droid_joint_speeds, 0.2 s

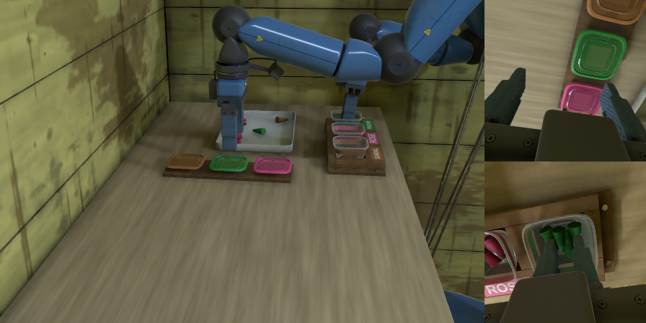R joints -22 -14 121 -3 -101 21, 349 -120 48, 12 0 -99, 0 -100 0, 21. L joints 0 29 79 0 -107 0, 600 215 107, 0 0 -100, 0 -100 0, 94. Torso joints 729. Base. Camera 444 1363 520, 11 -92 -38, -99 -12 -1

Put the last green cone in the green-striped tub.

[0.01, 0.03, 0.08, 0.00, -0.11, -0.01, 0.78, 0.00, 0.00, 0.00, 0.00, 0.00, 0.00, 0.00, 0.000, 0.000, 0.000, 0.00]
